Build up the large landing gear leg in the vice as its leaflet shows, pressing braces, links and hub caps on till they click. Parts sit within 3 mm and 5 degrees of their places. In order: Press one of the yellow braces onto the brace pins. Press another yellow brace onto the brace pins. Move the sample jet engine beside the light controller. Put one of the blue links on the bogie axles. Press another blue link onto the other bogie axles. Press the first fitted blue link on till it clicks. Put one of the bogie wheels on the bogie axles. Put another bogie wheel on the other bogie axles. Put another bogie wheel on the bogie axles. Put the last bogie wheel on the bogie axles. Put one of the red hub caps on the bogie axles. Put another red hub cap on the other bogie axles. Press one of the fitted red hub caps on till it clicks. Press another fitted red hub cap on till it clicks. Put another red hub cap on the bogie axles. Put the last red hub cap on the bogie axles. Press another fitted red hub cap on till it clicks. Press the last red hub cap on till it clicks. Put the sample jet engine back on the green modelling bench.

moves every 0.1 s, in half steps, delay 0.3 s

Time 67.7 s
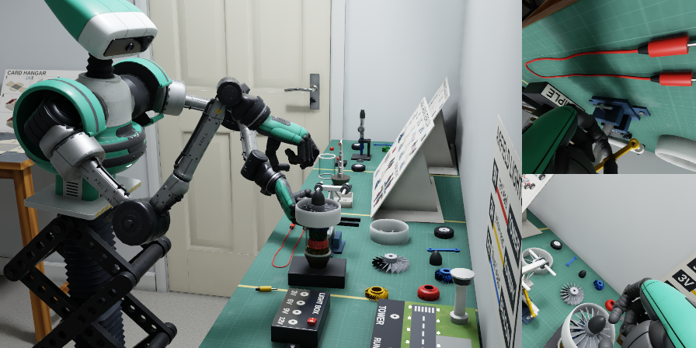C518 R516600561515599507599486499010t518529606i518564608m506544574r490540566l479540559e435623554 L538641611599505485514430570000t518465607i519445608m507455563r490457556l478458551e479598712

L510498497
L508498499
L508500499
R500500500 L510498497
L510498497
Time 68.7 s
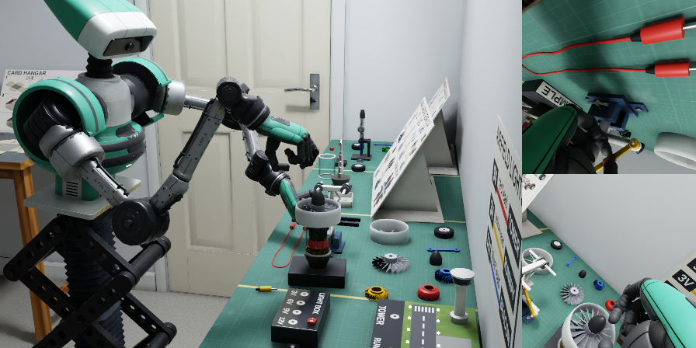C518 R516600561515599507599485499010t518529606i518564608m506544574r490540566l479540559e435623554 L541641610599504484514429569000t518465606i519445607m507455563r490457556l478458551e480597711

hold
L504498501
L508498499t500490495i501508495m500500501r500500501l501501501
L510498497t501484491i502514491
L512498497t502480489i504517489
L515498497
L518498496m500500499l500500499
L521498496r499500499
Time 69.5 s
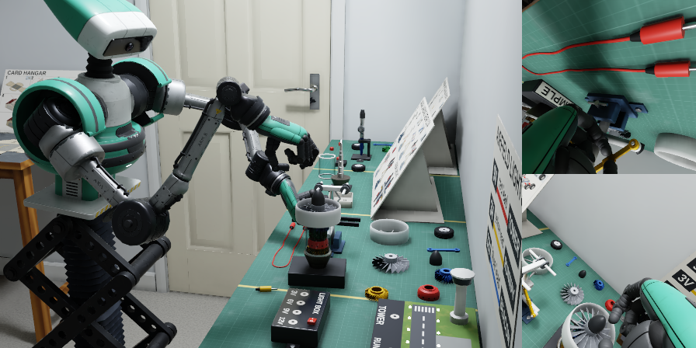C518 R516600562515599507599485499010t518529606i518564608m506544574r490540566l479540559e435623554 L541641610599504484514429569000t517466606i519445607m507455564r490457557l478459552e480597711

L522498497
hold
hold
hold
L514498498t501489495i502509495
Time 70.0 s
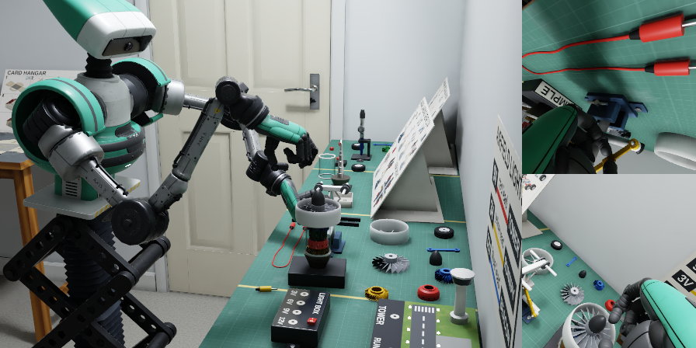C518 R515599562515599507599485499010t518529606i518564608m506544574r490540566l479540559e435623554 L541641610599504484515429569000t517466606i519445607m507455563r490457556l478459551e480597710

L507498501t500500501i500501500
L503498500t500501500i500499500
L502498501t499502500i499498500
L499498502t499503500i499497500
Lt500504500i499497500
Lt500504500i499493500m500501504r500500503l500500502
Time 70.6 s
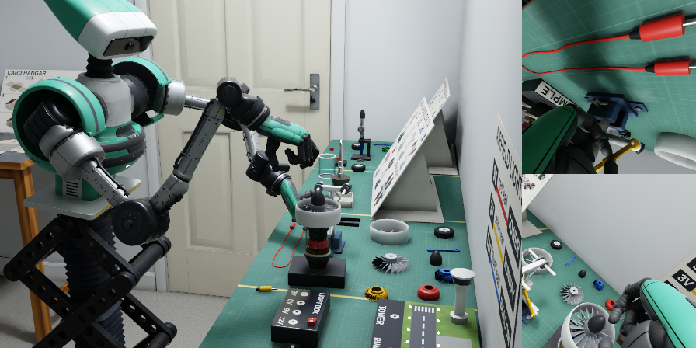C518 R516600561515599507599486499010t518529606i518564608m506544574r490540566l479540559e435623554 L541641610599504484514429569001t518466606i519445607m507455563r489457556l478459551e480597711

Lt500502500m500500506r500501504l500501503
Li499496501m500500506r500502507l501502506
Rt500497504i499504505m500500504 Li500498501m500500506l500501504
Rt500487514i498517515m499504522 Lm500501505r500499503l500500503
Rt500475517i503531516m498527543 Lr500500502
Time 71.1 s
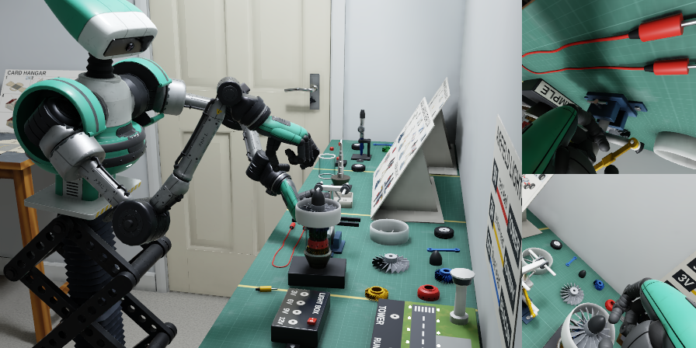C518 R516600561515599507599486499010t518529606i518564608m506544574r490540566l479540559e435623554 L541641610599504484514429569009t517471606i518437607m507456567r490458558l478459553e480597711

Rt499467512i505532509m499552544 Ll501500502
Rt499472503i505518501m501551525
Rt497484498i504509498m502536506 Lr500500501
Rm502517500 Lm499500501r500501501
Ll500501501
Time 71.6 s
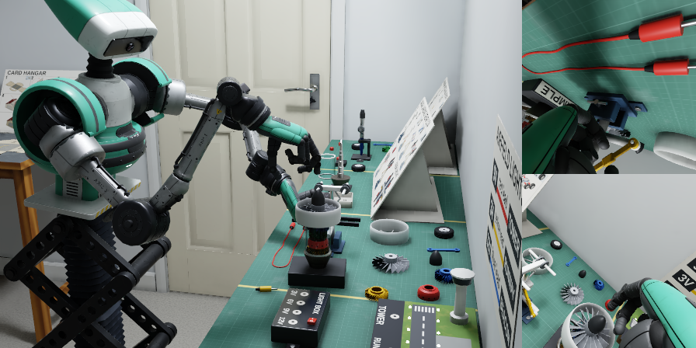C518 R516600561515599507599486499065t518504625i519597626m504569619r490540566l479540559e435623554 L541641610599504484514429569010t517471606i518435608m507457573r490459564l478460558e480597711

Rm500502500
hold
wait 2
R503498500500502500500 L470494512495496506500
R506498499499504502500 L443486524490492513500
R504496501 L447480529485490519500
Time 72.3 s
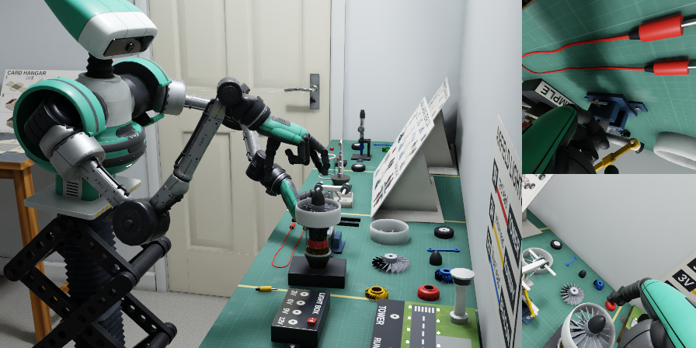C518 R516600561515599507599486499096t515488623i523601626m506606626r490540566l479540559e435623554 L541641610599504484514429569010t517471606i518435608m506457574r490460566l478461560e480597711

R504496501499504502500 L468476528481488524500
R506498499500504503500 L483474525479486527500
R507498498500504503500 L489474524479484527500
R506498499499504502500 L490472525481484528500
R506496499499504502500 L490472525482484526500
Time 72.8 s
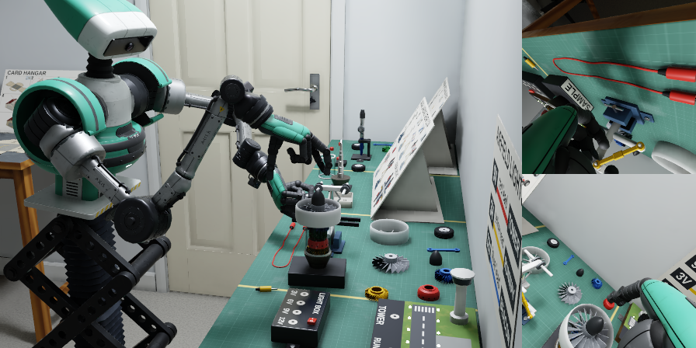C518 R517599561513599506599487496096t515488623i523601626m506606626r490540566l479540559e436622554 L531637617598518491518441579010t517471606i518435608m506457574r490460566l478461560e477596719

R506496499499504502500 L493472525480482525500
R506498499499504502500 L493472525479482524500
R506498499499504502500 L493472525480480522500
R506498499499504502500 L493470525483480522500
R506498499500504503500 L493470525483478522500e492482517
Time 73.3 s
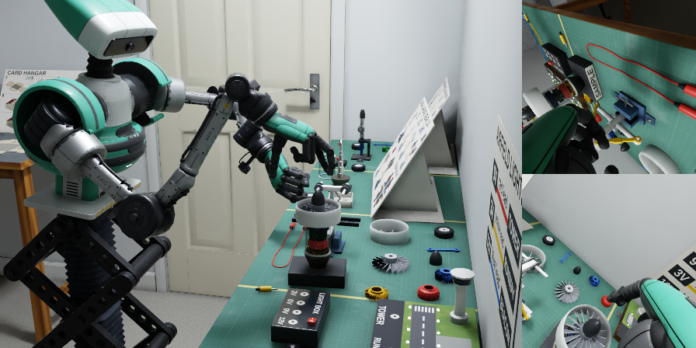C518 R519599561511599505599489492096t515488623i523602626m506606626r490540566l479540559e438620554 L528631624591540500517462591010t517471606i518435608m506457574r490460566l478461560e474593726

R506498499500504503500 L495472526483476522500
R506496499499502502500 L495472526484476520500
R506498499499502502500e504490488 L495474526484474520500
R506498499499504502500e502486481 L493472525482474519500
R507498498499504502500e501486486 L495472526484474518500
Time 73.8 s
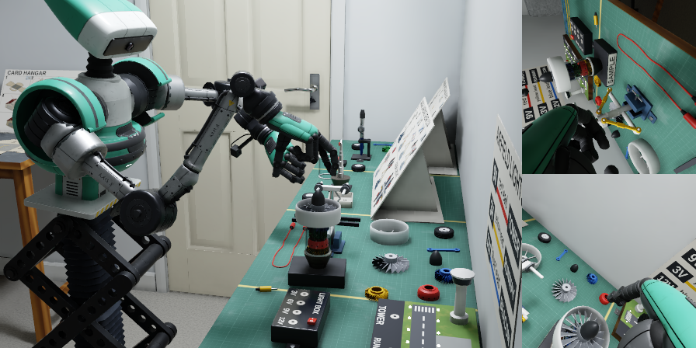C518 R520599561509599504599491489096t515488623i523602626m506606626r490540566l479540559e439618554 L526624631580559509504480598010t517471606i518435608m506457574r490460566l478461560e472589731

R506496499499504502500e505488494 L495470526485472519500
R504498501500504503500 L495472526485472519500
R506498499500504503500 L495474526485474519500
R507496498499504502500 L497472526485474519500
R506498499499504502500 L497472526485472519500
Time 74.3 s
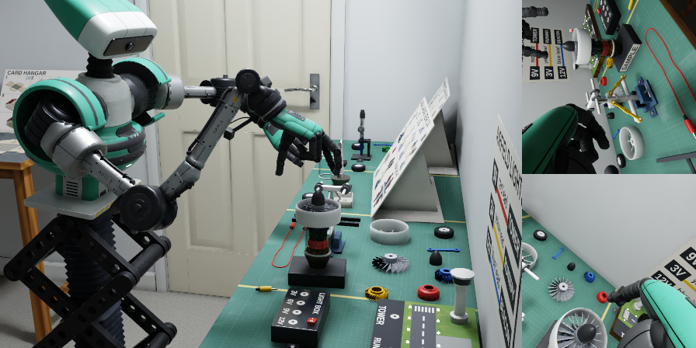C518 R522598560507600503599493486096t515488623i523602626m506606626r490540566l479540559e440615552 L524617638565574517481494598010t517471606i518435608m506457574r490460566l478461560e469587735

R506498499499504502500 L496472528485472519500
R506498499499504502500 L495472526485474519500
R506498499499504502500 L496472528485474519500
R506496499499504502500 L496472528485472519500
R506496499499504502500 L495474529485472519500
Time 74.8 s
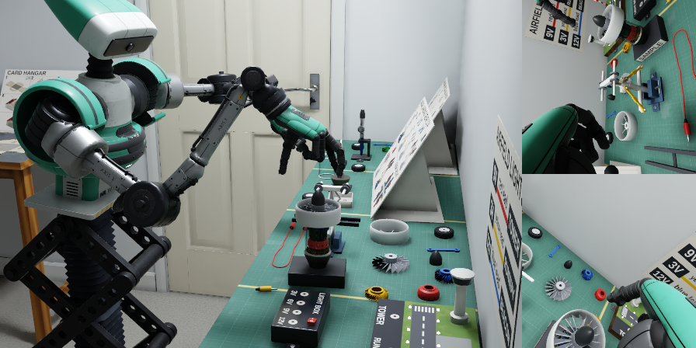C518 R524598560505600502598495482096t515488623i523602626m506606626r490540566l479540559e442614552 L522610646547586519458503591010t517471606i518435608m506457574r490460566l478461560e467585738

R506498499500504503500 L495474529485474519500
R506498499499504504500 L496474528485474519500
R506498499 L496472528485472519500
R507498498499504502500 L497472530485472519500
R507498498499504502500 L495474529485474519500e487484513
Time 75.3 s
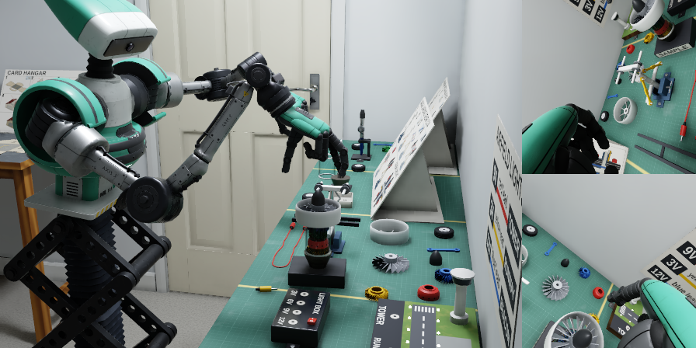C518 R525597560503600501598497478096t515488623i523602626m506606626r490540566l479540559e443612553 L520604653526595515436506576010t517471606i518435608m506457574r490460566l478461560e465582741

R506496499499504502500 L495474529485474519500
R506496499499504502500 L495474529485472519500
R506498499499504502500 L496476528486474517500
L496484518493484509500
L499494504498496503500
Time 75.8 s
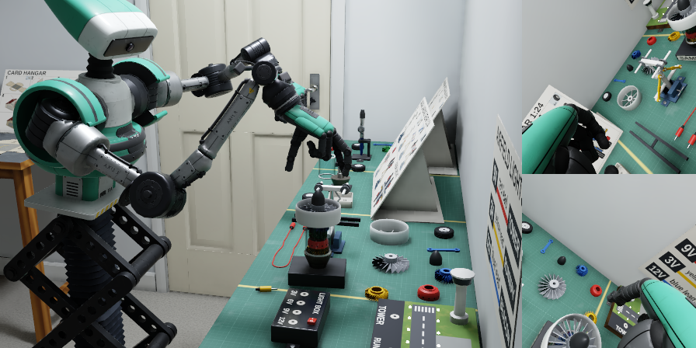C518 R527597559501600500597499475096t515488623i523602626m506606626r490540566l479540559e445609553 L518597661507600505418503557010t517471606i518435608m506457574r490460566l478461560e462579744

R500498500
L500500500500500500500
hold
R499502502
R500524503
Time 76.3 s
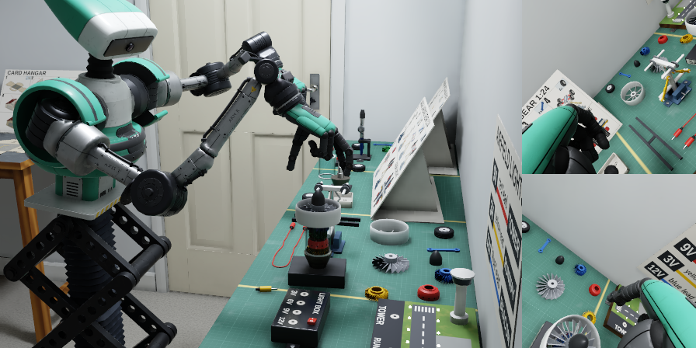C518 R528596559500600499596500474096t515488623i523602625m506606626r490540566l479540559e446608554 L517594663500600500413500549010t517471606i518435608m506457574r490460566l478461560e460578745

R503550502
R504564501
R502564501
R499556502
R499548502
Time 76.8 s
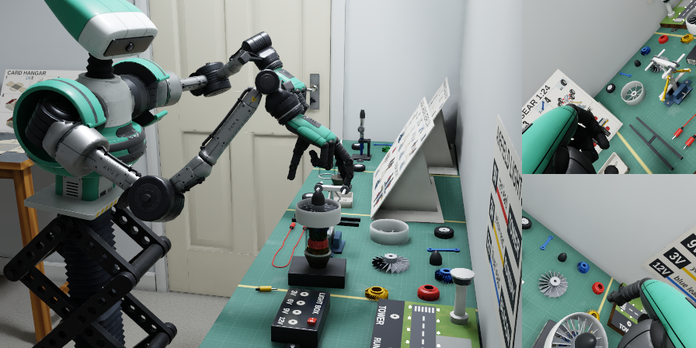C518 R528603560500600499596500474096t515488623i523602625m506606626r490540566l479540559e444612554 L517594663500600500412500548010t517471606i518435608m506457574r490460566l478461560e460578746

R500540500
R500534500
R500520500
hold
hold
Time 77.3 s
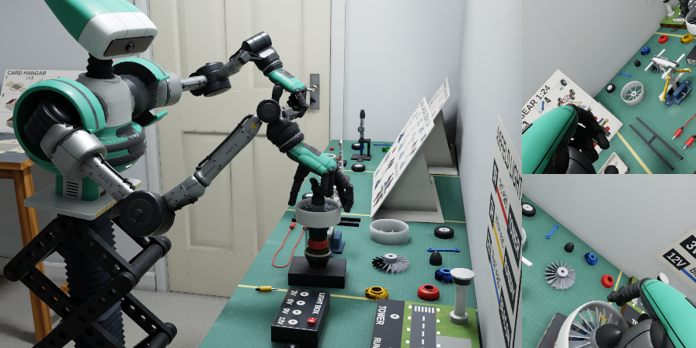C518 R529617560500600499596499474096t515488623i523602625m506606626r490540566l479540559e439620554 L517594663500600500412500548010t517471606i518435608m506457574r490460566l478461560e460578745

Rt500507502i501502500m500499500
Rm500495500
Ri500501500
R501500498m500496500
Rt500503501m500496500
Ri500501500m500496500
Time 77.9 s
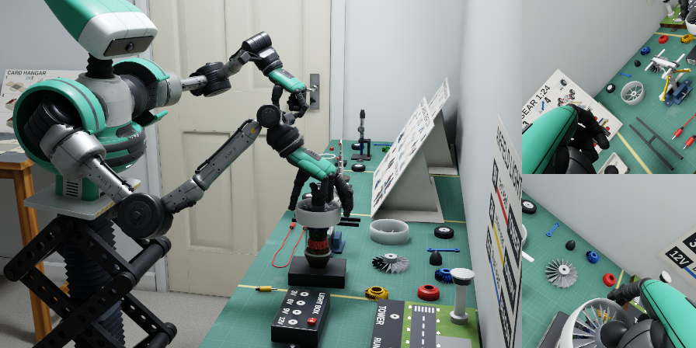C518 R528619560500600499596500474096t515489623i524604625m506604626r490540566l479540559e438621554 L517594663500600500412500548010t517471606i518435608m506457574r490460566l478461560e460578745

Rm500495500
Ri500499500m500501500
Rt500513503i500495502m500497500r500500499
Rt500524504i500490503m500491500r500500497l500500498
Rt501532503i499487503m500485500
